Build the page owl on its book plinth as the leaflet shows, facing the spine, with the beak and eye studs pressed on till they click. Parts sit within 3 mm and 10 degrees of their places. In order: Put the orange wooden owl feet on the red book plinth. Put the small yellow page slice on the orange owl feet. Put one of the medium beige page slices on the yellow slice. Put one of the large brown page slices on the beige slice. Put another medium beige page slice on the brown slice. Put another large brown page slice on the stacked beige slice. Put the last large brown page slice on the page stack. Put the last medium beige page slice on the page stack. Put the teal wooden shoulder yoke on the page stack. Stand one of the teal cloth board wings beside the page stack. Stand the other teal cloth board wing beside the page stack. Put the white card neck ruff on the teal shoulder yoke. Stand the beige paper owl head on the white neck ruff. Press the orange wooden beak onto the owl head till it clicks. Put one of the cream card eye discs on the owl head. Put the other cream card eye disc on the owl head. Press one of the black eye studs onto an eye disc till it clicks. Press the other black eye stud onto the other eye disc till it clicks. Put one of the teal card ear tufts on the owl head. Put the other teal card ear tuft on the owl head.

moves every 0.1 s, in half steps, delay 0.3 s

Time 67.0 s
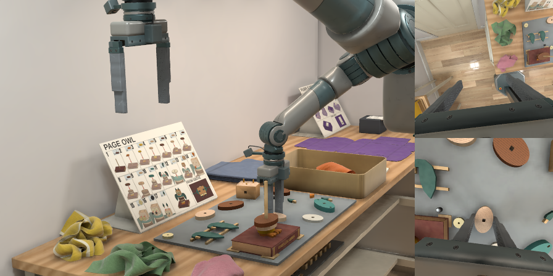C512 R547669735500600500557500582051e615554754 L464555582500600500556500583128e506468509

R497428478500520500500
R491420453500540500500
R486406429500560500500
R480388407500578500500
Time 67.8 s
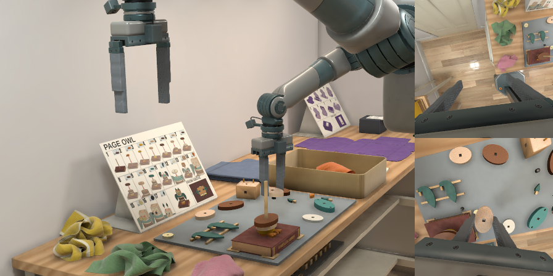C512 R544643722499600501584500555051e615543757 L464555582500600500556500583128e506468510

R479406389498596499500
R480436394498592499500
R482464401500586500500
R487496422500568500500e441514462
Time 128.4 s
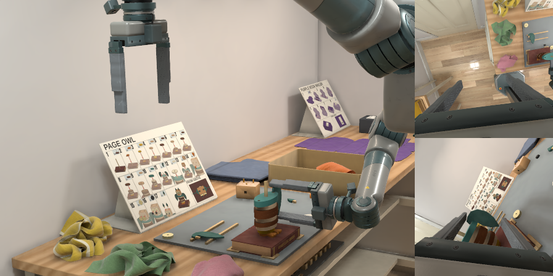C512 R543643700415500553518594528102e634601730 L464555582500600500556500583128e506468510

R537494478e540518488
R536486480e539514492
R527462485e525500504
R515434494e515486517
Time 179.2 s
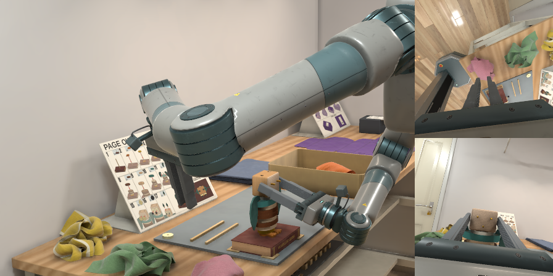C512 R538626683421466551554500584079e633613714 L486615607517595527435491575020e497556504

R539510492 L582498623495556519540
R537506511 L582498623494556518540e476522670
R544502538498500496500 L584498624494556518530e484512676
R553502568496500492500 L584498624493558515500
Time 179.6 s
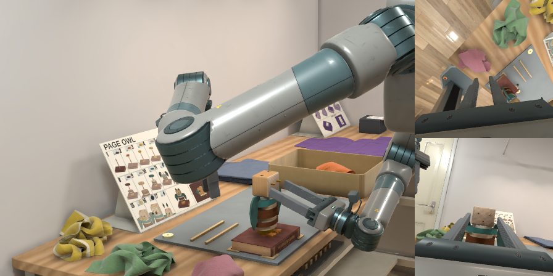C512 R544629679421467551554500584079e640617710 L500615628512597519465486593046e490565529

R567506607489500482500e578442589 L584498624493558515500
R574508634482500471500e593416612 L584498624492558514500
R570512652475500461500e599390624 L582498623492556514500e518464675
R562514653471500453500e596374621 L582498620492556511500e524450669
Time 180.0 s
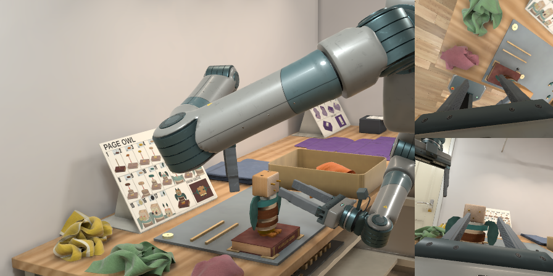C512 R552630686420470551554500584079e646615714 L513615650508599512500488599090e486568559

R548516642469500449500e585366610 L575496613493554510500e535450655
R537516626467500445500e570362596 L568498599492548507500
R529516613467500445500e555362582 L549498570495534506500
R525514605467500444500 L531498541498522503500
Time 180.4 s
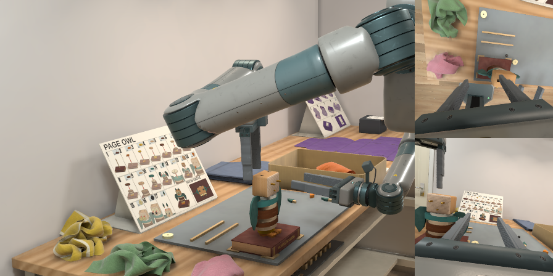C512 R563632712416498553553499584079e663598734 L527615671503600504534495594090e489564590

R525514602467500444500
R526514601467500444460
R529514597467500444460 L500498497
R530512593469500449465 L501498498
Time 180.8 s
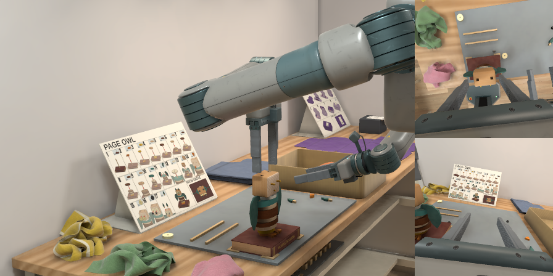C512 R568636733421535550553498585079e674574750 L536615684500600499552500585090e496559609

R529510587469500451500
R528508582470500454500
R526508581471500455500
R528508579471500455500
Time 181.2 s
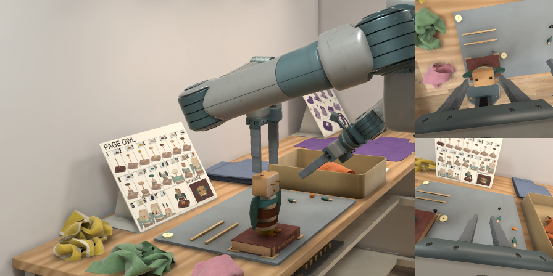C512 R573638751438567540552497585036e680553757 L536615684500600500553500585090e496559610

R527512576471500455500
R529524580469500451500
R532540587469498449500
R532556587468498450500
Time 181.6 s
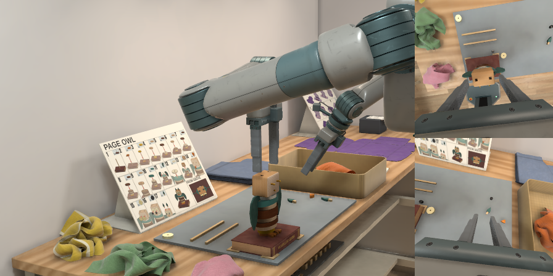C512 R577640766458587527551498586036e680541760 L536615684500600500553500585090e496559610

R529568577470498454500e385522513
R523568555477498465500e391528507
R516562538484500475500e409534501
R511544518494500485500
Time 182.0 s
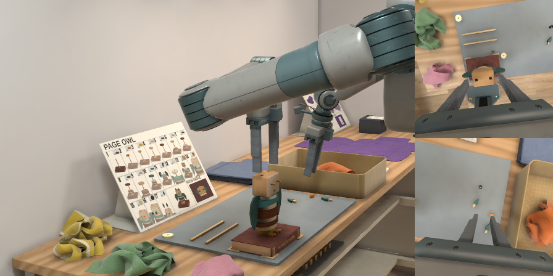C512 R583648781485598509550499587036e668539763 L536615684500600500553500585090e496559610

R508528506498500493500
hold
hold
hold
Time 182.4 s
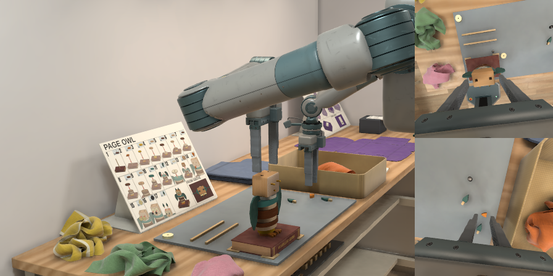C512 R585658788500600499550501587036e653543763 L536615684500600500553500585090e496559610

R500498497
hold
hold
R499498494 L499498494
R498496493 L498498493
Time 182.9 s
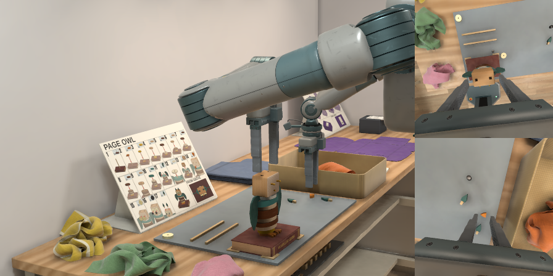C512 R585659788500600500549500587036e652545763 L536615684500600500553500585090e496559610

hold
hold
hold
hold
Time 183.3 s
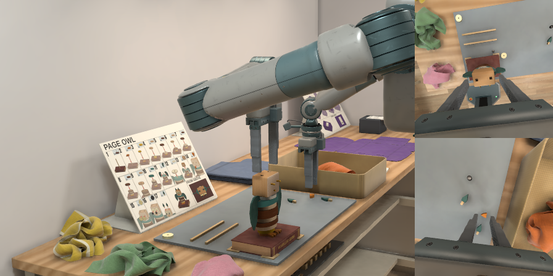C512 R585660788500600500549500587036e652545763 L536615684500600500553500585090e496559609

R501500496 L500502497
R501506496500498500500 L497508498
R501518496 L497524498
R500530497 L498540496
R500538497 L500550497
R501540498 L501552496
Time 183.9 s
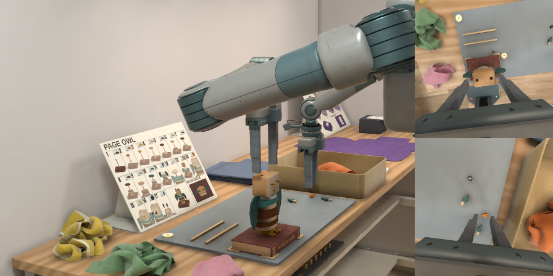C512 R585660788500600500549500587036e652545763 L535616684500600500553500585090e496559609

R502530497 L500540497
R500518497 L502524497
L502510497
R500500497503500500464 L501502496502500501460
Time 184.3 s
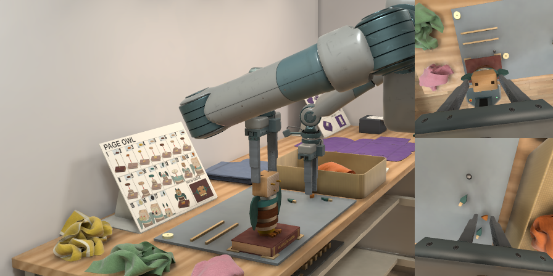C512 R585666788500600499549501587036e649549762 L535624684500600500553500585090e497564608

L500500497500500500460
L500498497500500500460
R501496498500500500500 L500498497500500500490
L500498497500500500490
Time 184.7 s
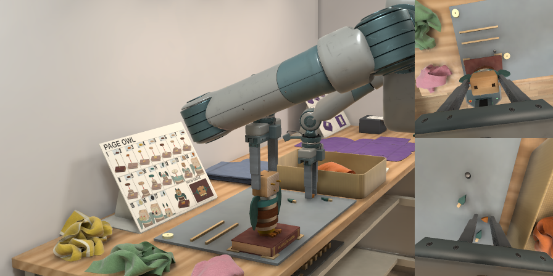C512 R584669788500600500549500587035e648550762 L535627684500600500553500585090e498565607

R501492498 L500498497500500500490
R502486497
R500470497
R500456497
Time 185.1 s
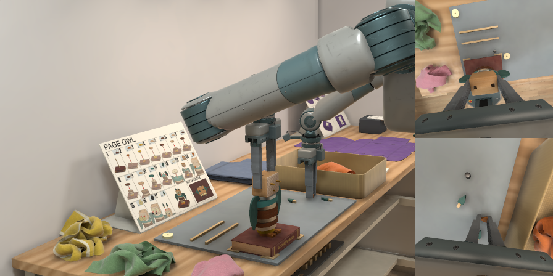C512 R584669788500600500549500587019e648550762 L535627684500600500553500585072e498565607

R499446494
R499446492500498503500
R496454482505492506500
R494466468509486512500
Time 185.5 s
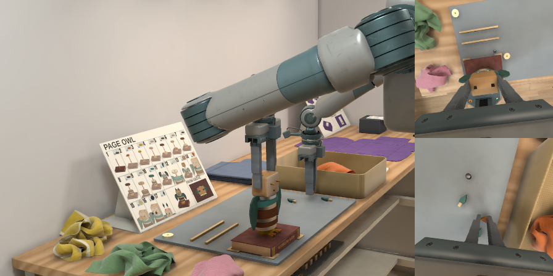C512 R584665788500600500549500587019e650548762 L535627684501600500553500585072e498565607

R487474447515476519500e547480501
R483476429521468526500e556478500
R478474413527460531500e564486496
R477472405530456533500
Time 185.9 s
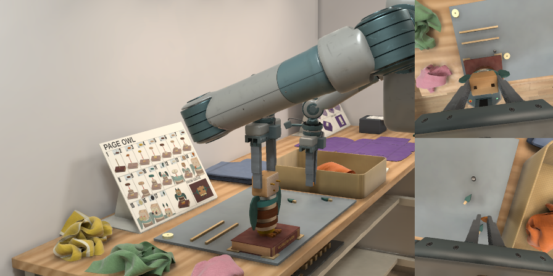C512 R584657785497600503545499589019e655544763 L535627684501600500553500585072e498565607

R475470401535456534500
R475468401539456532500
R474466399541458532500
R472466401545458530500
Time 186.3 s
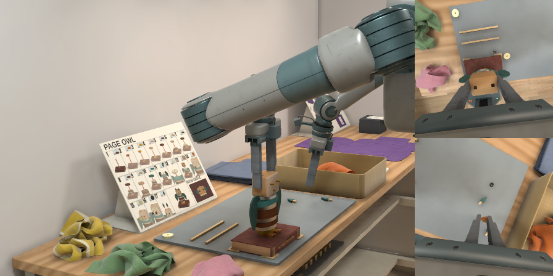C512 R581653773479597515526491596019e666541763 L535627684501600500553500585072e498565607

R474466402547460528500
R472464401549462528500
R474460402551466526500
R475460401555468524500
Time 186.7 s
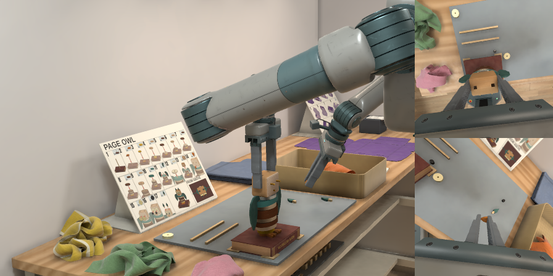C512 R577648756457585529504470595019e673545761 L535627684501600500553500585072e498565607

R475460401556470523500
R477460399559472522500e447590474
R478462397560476521500e437600467
R476466393561478519500e427608457
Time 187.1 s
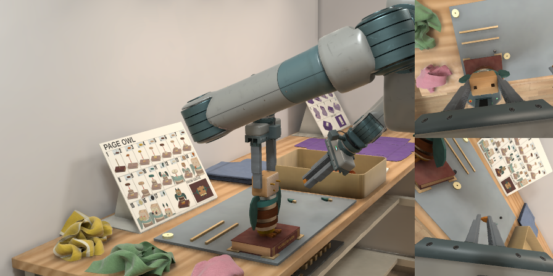C512 R573643739438567540491443582019e672556758 L535627684501600500553500585072e498565607

R470472384562482517500e417622441
R460476374562484517500e401628425
R448478357562488517500e384634404
R435482347559492518500e393634383
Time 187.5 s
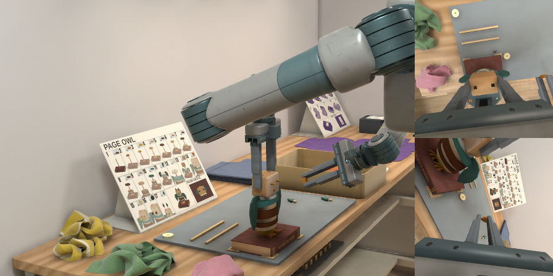C512 R569636722424543549489418556019e662572753 L535627684501600500553500585072e498565607

R427484351552496514500e406622376
R424488369540498510500
R431492402528498506500
R443494433516498502500
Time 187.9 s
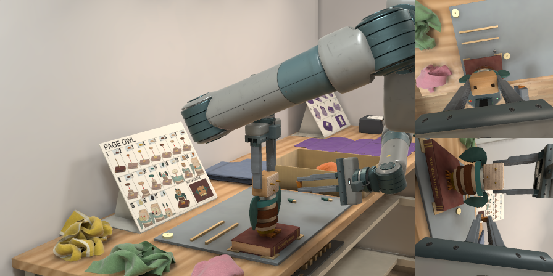C512 R560633699417516553495402521019e644595738 L535627684501600500553500585072e498565608

R464498462507498500500
R480498480
hold
R498498496
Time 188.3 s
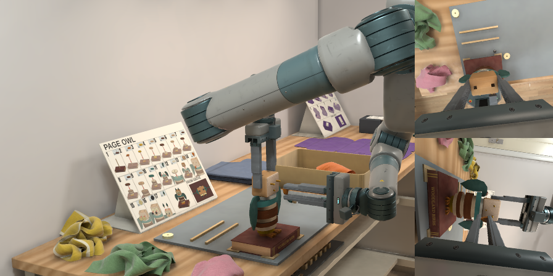C512 R548632680416500554500400501019e632609720 L535627684501600500553500585072e498565608

hold
hold
hold
hold
hold
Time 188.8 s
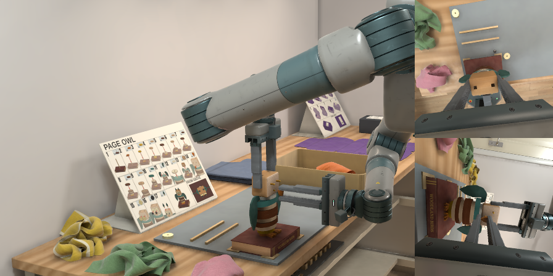C512 R545631678416500554500400501019e630610718 L535627684501600500553500585072e498565608

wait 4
R496500499
R490500500
R489498502
R490498500
R492498501
R493498502
hold
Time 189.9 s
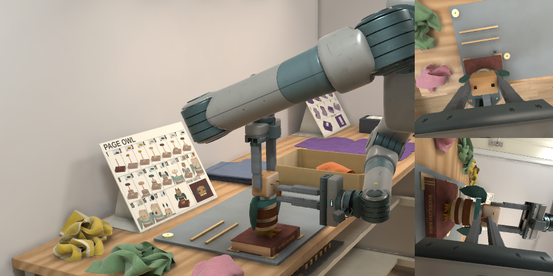C512 R544632678416500554500400500019e629609718 L535627684501600500553500585072e498565608

R497498500
hold
hold
hold
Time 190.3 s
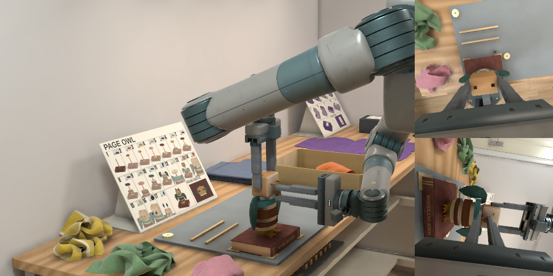C512 R543632679416500554500400501019e628609719 L535627684501600500553500585072e498565608

R497498500 L502498497
R493498502 L504498495
R492498504 L505498494
R492498504 L506498495500500500500
R492498504 L508498493
R489498504
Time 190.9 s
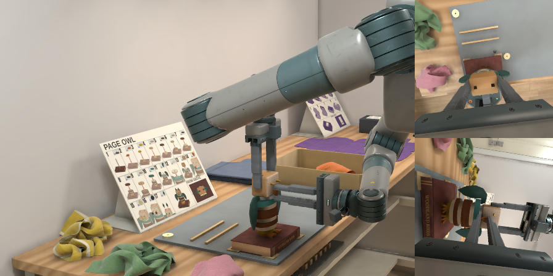C512 R542632679416500554500400501019e628609719 L535627684500600500553500585072e498565608

hold
hold
R491498506
hold
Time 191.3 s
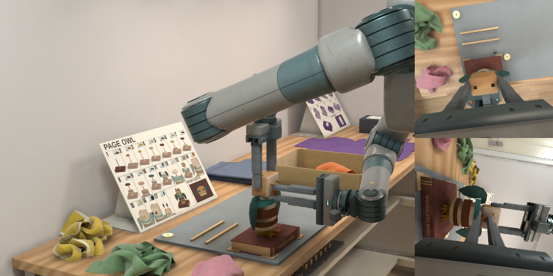C512 R542632679416500554500400501019e628609719 L535627684499600501553500585072e498565608

hold
R488498506 L510498493
R487498507
hold
R487498507 L512500491
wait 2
R493498502 L508500493
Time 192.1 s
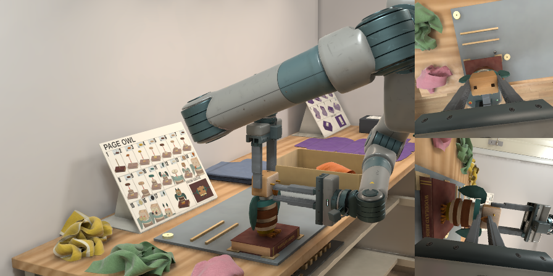C512 R542632679416500554501400500019e628609719 L535627684498600501553500585072e498565607

R498498499 L504500495
R502498497 L502498497
R505498496 L501498498
hold
hold
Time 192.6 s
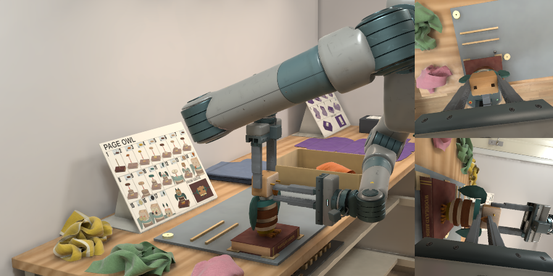C512 R542632679416500554500400501019e628609719 L535627684499600501553500585072e498565607

hold
R504500495502500501510 L500498497
R504500495502500501508
hold
R502498497500500500500
